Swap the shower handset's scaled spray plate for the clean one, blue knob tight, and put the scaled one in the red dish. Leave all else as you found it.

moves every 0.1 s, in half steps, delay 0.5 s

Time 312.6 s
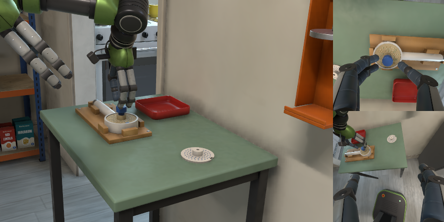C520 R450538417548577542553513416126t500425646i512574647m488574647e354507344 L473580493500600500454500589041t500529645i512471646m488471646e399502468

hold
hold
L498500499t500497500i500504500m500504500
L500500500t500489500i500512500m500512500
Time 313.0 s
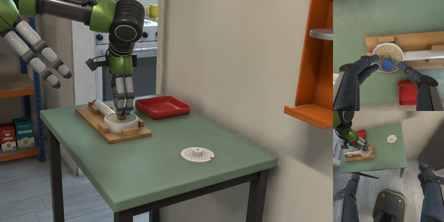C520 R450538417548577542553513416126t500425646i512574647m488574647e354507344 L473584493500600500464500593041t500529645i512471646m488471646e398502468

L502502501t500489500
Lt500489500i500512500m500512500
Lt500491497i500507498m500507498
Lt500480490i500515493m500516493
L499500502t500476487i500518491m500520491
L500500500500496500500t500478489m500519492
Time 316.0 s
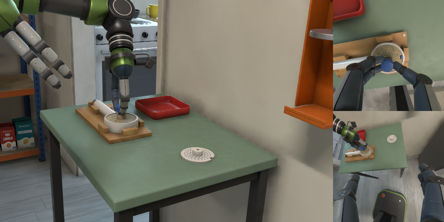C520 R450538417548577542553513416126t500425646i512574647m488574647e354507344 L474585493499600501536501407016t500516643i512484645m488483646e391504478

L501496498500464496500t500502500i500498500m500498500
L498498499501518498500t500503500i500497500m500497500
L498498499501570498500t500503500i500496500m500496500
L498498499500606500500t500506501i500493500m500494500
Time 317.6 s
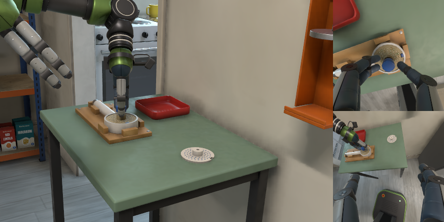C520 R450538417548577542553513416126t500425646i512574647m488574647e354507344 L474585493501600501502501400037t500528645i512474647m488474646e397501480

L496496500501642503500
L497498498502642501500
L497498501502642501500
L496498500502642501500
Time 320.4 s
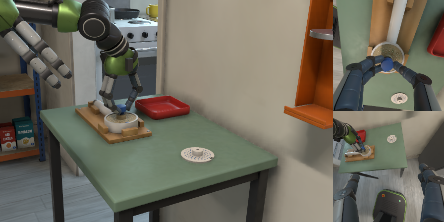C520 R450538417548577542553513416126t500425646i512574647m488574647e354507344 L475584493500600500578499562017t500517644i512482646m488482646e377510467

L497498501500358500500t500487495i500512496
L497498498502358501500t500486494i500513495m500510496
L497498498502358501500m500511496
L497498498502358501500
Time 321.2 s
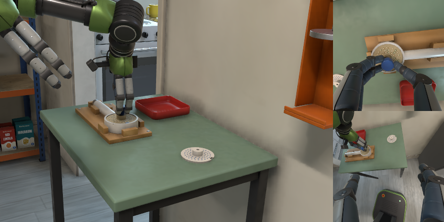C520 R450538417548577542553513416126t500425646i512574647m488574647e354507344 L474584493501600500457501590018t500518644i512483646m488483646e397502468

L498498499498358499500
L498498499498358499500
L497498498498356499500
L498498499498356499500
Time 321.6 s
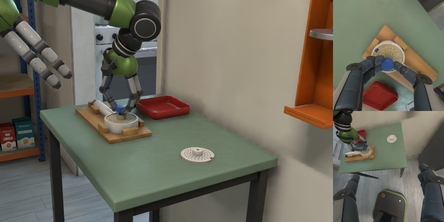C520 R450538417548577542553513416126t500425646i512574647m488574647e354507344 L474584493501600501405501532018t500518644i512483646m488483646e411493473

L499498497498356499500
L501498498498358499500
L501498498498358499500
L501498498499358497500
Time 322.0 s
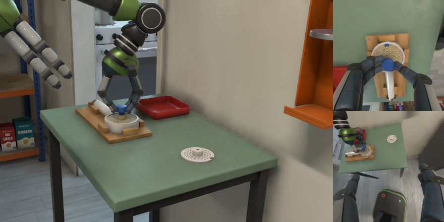C520 R450538417548577542553513416126t500425646i512574647m488574647e354507344 L474584493501600501411501454018t500518644i512483646m488483646e415489479

L500498500499358497500
L500498500499356497500
L500498500499356497500
L500498500499358497500
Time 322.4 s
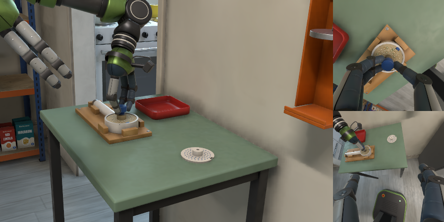C520 R450538417548577542553513416126t500425646i512574647m488574647e354507344 L474584493499600501472501404018t500518644i512483646m488483646e405496481

L497498501500362496500
L497498501500372496500t500492498i500507498m500506498
L500498500502392497500t500499500i500501500m500501500
L500498500502426497500t500501500i500499500m500499500
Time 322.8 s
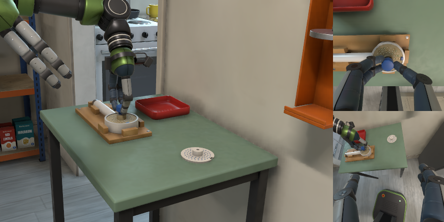C520 R450538417548577542553513416126t500425646i512574647m488574647e354507344 L474584493499600501551501414018t500518644i512483646m488483646e390504477

L500498500501480498500t500502500i500497500m500497500
L498498499501534498500t500503500i500496500m500496500
L498498499500582500500t500506500i500493500m500493500
L498498499500612500500t500507500
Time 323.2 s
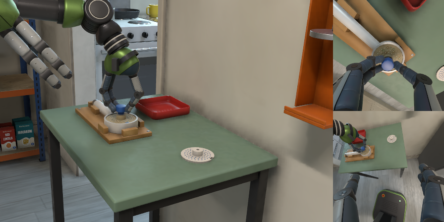C520 R450538417548577542553513416126t500425646i512574647m488574647e354507344 L474584493499600500596501473019t500518645i512483646m488483646e378509472

L499498497500630500500t500505500
L499498497498638499500
L499498497498642499500i500499500m500499500
L499496497498642499500
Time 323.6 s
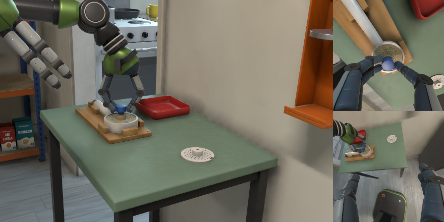C520 R450538417548577542553513416126t500425646i512574647m488574647e354507344 L474584493500600500598500483025t500521645i512479647m488479646e376510470

L498496499498642499500
L497496498499640502500
L497496498499640502500
L497496498499640502500
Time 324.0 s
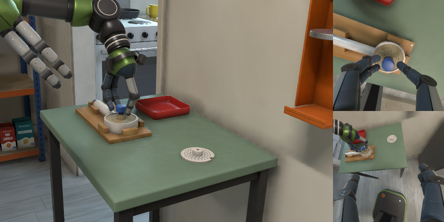C520 R450538417548577542553513416126t500425646i512574647m488574647e354507344 L474584493499600501562501422036t500527645i512474647m488474646e384507474

L497496498499642502500
L496496500501642503500
L496496500501642503500
L496496500501640503500
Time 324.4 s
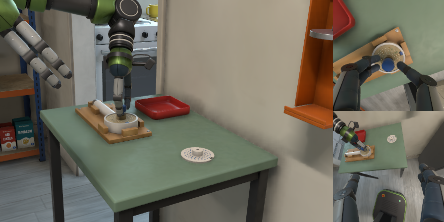C520 R450538417548577542553513416126t500425646i512574647m488574647e354507344 L474584493501600501487501401036t500527645i512474647m488474646e398500480

L497498498501640503500
L497498498502640501500
L497498501502642501500
L497498501502642501500
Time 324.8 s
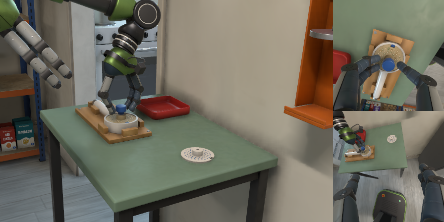C520 R450538417548577542553513416126t500425646i512574647m488574647e354507344 L474584493501600501419501441036t500527645i512474647m488474646e412491481

L497498501502642501500
L497498501502640501500
L497498501502640501500
L497498501502640501500
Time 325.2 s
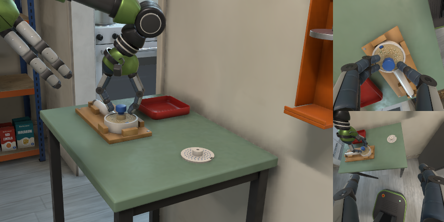C520 R450538417548577542553513416126t500425646i512574647m488574647e354507344 L474584493501600500401501517036t500527645i512474647m488474646e415489476

L497498501502640501500
L497498501503642499500
L498498499503642499500
L500498500501634498500t500495500i500506500m500505500
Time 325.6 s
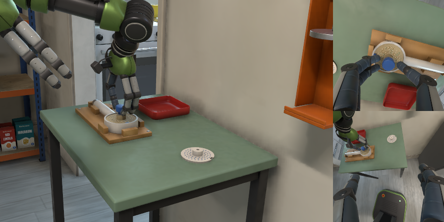C520 R450538417548577542553513416126t500425646i512574647m488574647e354507344 L474584493501600499444501583036t500527645i512474647m488474646e404498470

L499498502501614498500t500489500i500512500m500512500
L501498503502586497500t500489500
L499498502502552497500t500498499i500502499m500502499
Lt500494497i500506497m500504498
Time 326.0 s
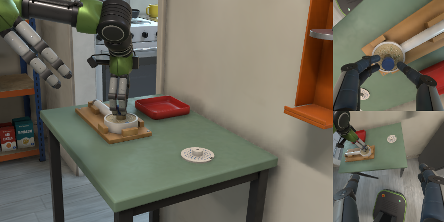C520 R450538417548577542553513416126t500425646i512574647m488574647e354507344 L474584493499600499521501598036t500527645i512474647m488474646e390506467

Lt500488494i500511495m500509496
Lt500486495i500512496m500511497
Lm500510497
L498496499500498500500
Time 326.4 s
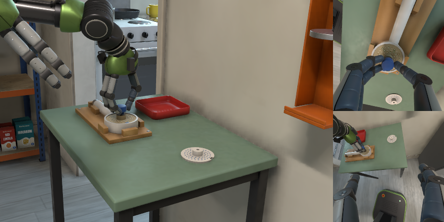C520 R450538417548577542553513416126t500425646i512574647m488574647e354507344 L474584493500600500574500567020t500519646i512481647m488482647e379509467

L498498499500484500500
L498498499500462500500
L498498499500428500500
L496498500500396500500
L497498501500372500500
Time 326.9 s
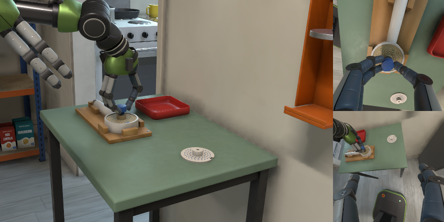C520 R450538417548577542553513416126t500425646i512574647m488574647e354507344 L475584493500600500578499562018t500518644i512482646m488483646e377510467

L497498501500362500500
L497498501500360500500
L497498501502358501500
L496498500502358501500
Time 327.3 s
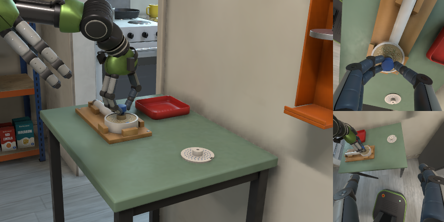C520 R450538417548577542553513416126t500425646i512574647m488574647e354507344 L474584493500600500566500575018t500518644i512483646m488483646e379509467

L497496498502358501500
L497498498500360500500
L497498498499360502500
L497498498497358501500
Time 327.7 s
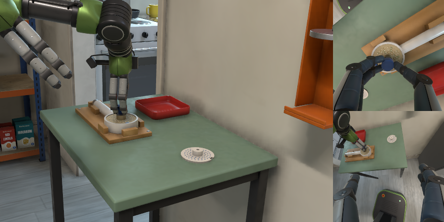C520 R450538417548577542553513416126t500425646i512574647m488574647e354507344 L474584493500600499498501600018t500518644i512483646m488483646e391505467

L497496498497358501500
L497496498497358501500
L497498498497358501500
L497498498498358499500
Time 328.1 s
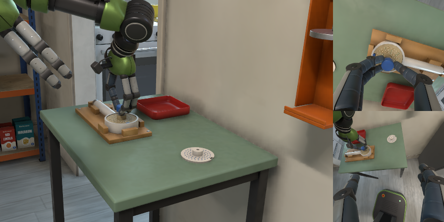C520 R450538417548577542553513416126t500425646i512574647m488574647e354507344 L474584493501600501427500568018t500518644i512483646m488483646e406497470

L498498499500358500500
L498498499498358499500
L498498499498358499500
L500498500498358499500
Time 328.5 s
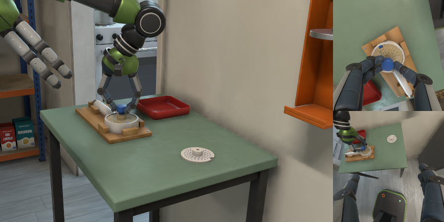C520 R450538417548577542553513416126t500425646i512574647m488574647e354507344 L474584493501600501400501494018t500518644i512483646m488483646e416489477

L501498498498358499500
L501498498499358497500
L501498498499358497500
L500498500499358497500
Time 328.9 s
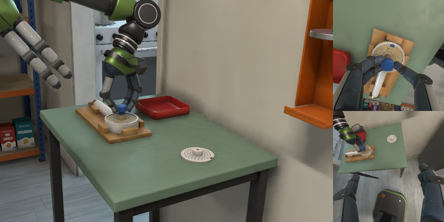C520 R450538417548577542553513416126t500425646i512574647m488574647e354507344 L474584493500600501435501424018t500518644i512483646m488483646e410492481

L500498500499358497500
L498498499499358497500
L497498501499360497500t500489496i500510497
L498498499500376496500t500495499i500504499m500504499
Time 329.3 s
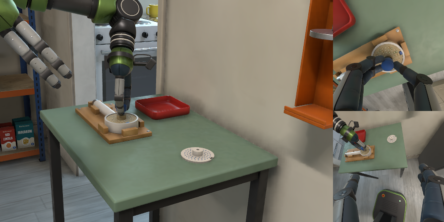C520 R450538417548577542553513416126t500425646i512574647m488574647e354507344 L474584493499600501509501400018t500518644i512483646m488483646e396501480

L500498500500400496500t500501500i500499500m500499500
L500498500502448497500t500502500i500498500m500498500
L500498500501502498500t500503500i500497500m500497500
L498498499500556500500t500504500i500496500m500496500
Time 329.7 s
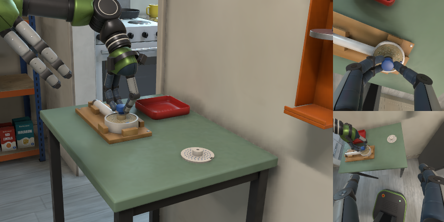C520 R450538417548577542553513416126t500425646i512574647m488574647e354507344 L474584493499600501578501438018t500518644i512483646m488483646e383508474

L498498499500596500500t500506500i500494500m500493500
L499498497500622500500
L498498496500636500500t500504501i500496500
L499498497498640499500
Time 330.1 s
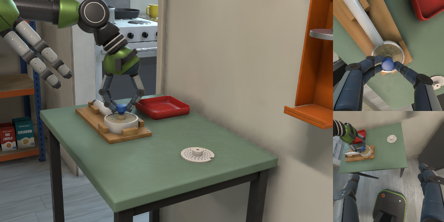C520 R450538417548577542553513416126t500425646i512574647m488574647e354507344 L474584493500600500600500493021t500520644i512481646m488481646e376510470

L499496497498642499500
L498496499498642499500
L497496498499642502500
L497498498499642502500
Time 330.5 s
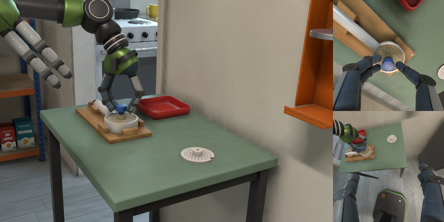C520 R450538417548577542553513416126t500425646i512574647m488574647e354507344 L474584493499600501588501453032t500525644i512476646m488475646e379509472

L497496498499642502500
L497496498499642502500
L497496498499642502500
L497496498501642503500
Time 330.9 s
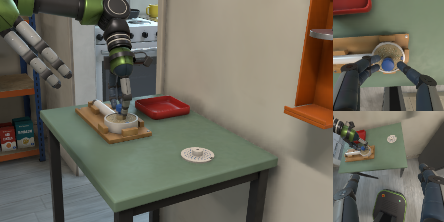C520 R450538417548577542553513416126t500425646i512574647m488574647e354507344 L474584493501600501528501404036t500527645i512474646m488474646e392504478

L497496498501642503500
L496496500501642503500
L497496501501642503500
L496498500502642501500
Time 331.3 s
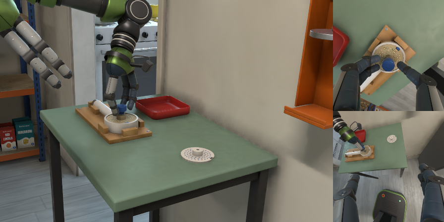C520 R450538417548577542553513416126t500425646i512574647m488574647e354507344 L474584493501600501450501414036t500527645i512474646m488474646e407495481

L497498501502642501500
L497498501502642501500
L497496501502642501500
L497498501502642501500
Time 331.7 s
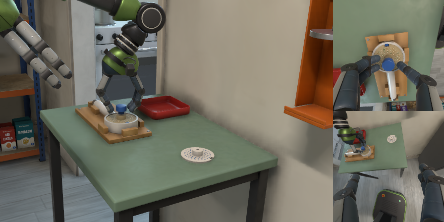C520 R450538417548577542553513416126t500425646i512574647m488574647e354507344 L474584493501600500403501477036t500527645i512474646m488474646e416488478

L497498501502642501500
L497498501502642501500
L497498501503642499500
L498498499501640498500
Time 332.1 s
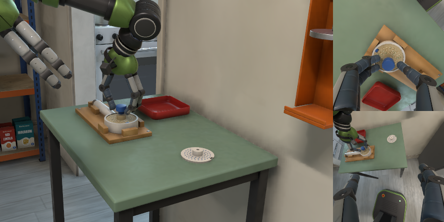C520 R450538417548577542553513416126t500425646i512574647m488574647e354507344 L474584493501600500416501554036t500527645i512474646m488474646e409495472

L498498499501640498500t500499500
L500498500501626498500t500491500i500509500m500508500
L499498502502606497500t500488500i500511500m500511500
L501498503502572497500i500511500m500511500
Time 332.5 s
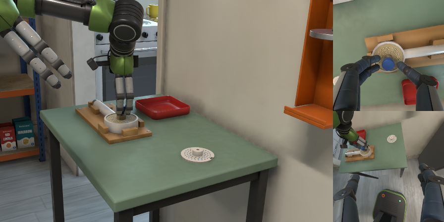C520 R450538417548577542553513416126t500425646i512574647m488574647e354507344 L474584493500600499482501598036t500527645i512474646m488474646e395503468

L499498502501540498500t500498499i500501500m500501500
Lt500495497i500504498m500502498
Lt500488494i500508496m500507496
Lt500486494i500511496m500509496
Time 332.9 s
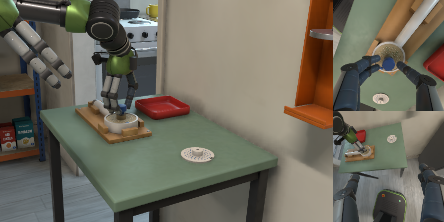C520 R450538417548577542553513416126t500425646i512574647m488574647e354507344 L474584493499600499557501582034t500526645i512475646m488475646e381509467

Lt500486495i500512496m500511497
L498498499501494498500
L498498499501476498500
L498498499500448500500
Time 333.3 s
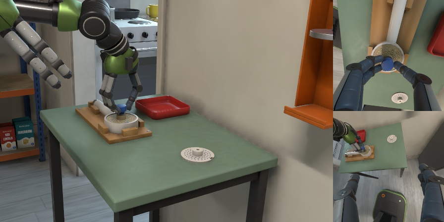C520 R450538417548577542553513416126t500425646i512574647m488574647e354507344 L474584493500600500580500560021t500519645i512481647m488481646e377510467

L497498501500414500500
L497498501500386500500
L497498501500368500500
L496498500500360500500
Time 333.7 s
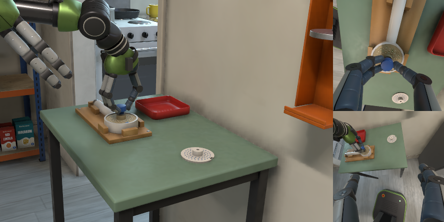C520 R450538417548577542553513416126t500425646i512574647m488574647e354507344 L474584493500600500580500560018t500517644i512482646m488482646e377510467

L497498498500358500500
L497498498502358501500
L497498498502358501500
L497498498502356501500
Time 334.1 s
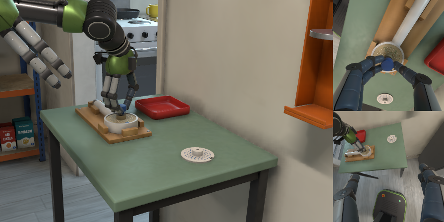C520 R450538417548577542553513416126t500425646i512574647m488574647e354507344 L474584493500600500550500587018t500517644i512482646m488482646e382508467

L497498498499356502500
L498498499499358502500
L498498499497358501500
L498498499497358501500
